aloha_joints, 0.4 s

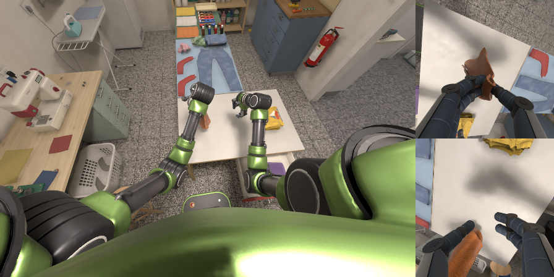R joints 12 7 113 26 -72 149, 593 -264 1071, 24 5 -97, -90 -37 -24, 35, tips 0 -26 145, 12 25 146, -12 26 146. L joints -33 25 98 -33 -79 -142, 625 -39 1130, 24 1 -97, 95 19 24, 0, tips 0 11 146, 12 -7 147, -12 -6 147. Torso joints 758. Base. Head -9 63. Camera 97 -11 1743, 45 -7 -89, -15 -99 0
[-0.576, 0.442, 1.704, -0.581, -1.387, -2.487, 0.00, 0.000, 0.011, 0.146, 0.012, -0.007, 0.147, -0.012, -0.006, 0.147, 0.201, 0.130, 1.965, 0.461, -1.262, 2.598, 0.27, 0.000, -0.026, 0.145, 0.012, 0.025, 0.146, -0.012, 0.026, 0.146, 0.758, 0.000, 0.000, 0.000, -0.152, 1.100]

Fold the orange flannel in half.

[-0.630, 0.546, 1.536, -0.627, -1.359, -2.416, 0.00, 0.000, -0.019, 0.128, 0.012, 0.016, 0.135, -0.012, 0.016, 0.134, 0.293, 0.112, 1.975, 0.513, -1.290, 2.525, 0.28, 0.000, -0.027, 0.146, 0.012, 0.026, 0.147, -0.012, 0.026, 0.147, 0.758, 0.000, 0.000, 0.000, -0.152, 1.100]
